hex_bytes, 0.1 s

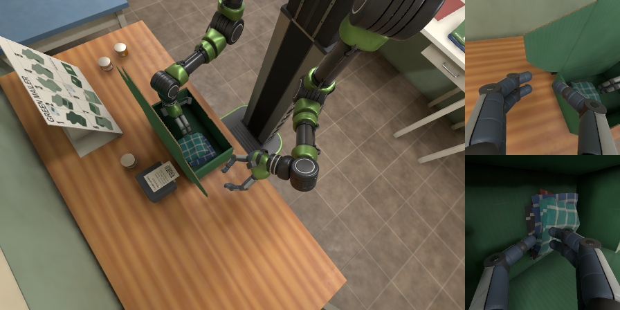R -103 874 399, 38 77 -51, 46 -64 -61, 20, tips 0 -19 145, 12 18 147, -12 18 147. L 68 682 156, -78 57 -24, -29 -1 96, 33, tips 0 26 145, 12 -25 147, -12 -24 147. Base. Camera 934, 11 94 32, 99 -12 0

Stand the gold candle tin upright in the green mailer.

7F78267BF8007DC82CD43800800800800800800800800800800800800800800800BC7800800800800800800800800800800800800
